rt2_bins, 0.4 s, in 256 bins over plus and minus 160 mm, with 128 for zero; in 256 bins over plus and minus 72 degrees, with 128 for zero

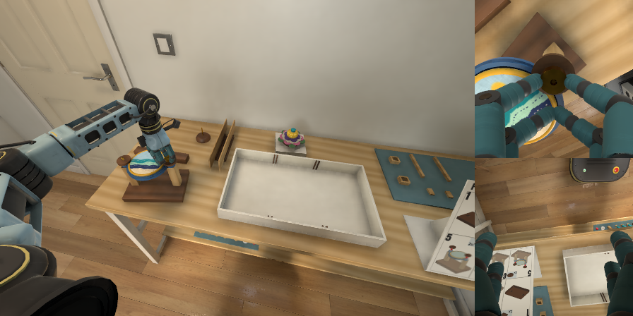R 308 -359 371, 0 0 -100, 0 100 0, 112, tips 19 -66 131, 19 66 131, -19 66 131, -19 -66 131. L 491 433 178, -1 0 -100, -45 -90 0, 19, tips 19 17 130, 19 -18 131, -19 -4 126, -19 6 126. Base. Head 20 46. Camera 129 29 681, 65 24 -72, 34 -94 0

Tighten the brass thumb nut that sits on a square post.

0 128 128 128 128 128 128 0 128 128 128 128 128 128 128 128 128 128 128 128 130 131 128 128 128 103 244 128 128 128 128 128 128 128 128 128 128 128 128 128 128 128 128 128
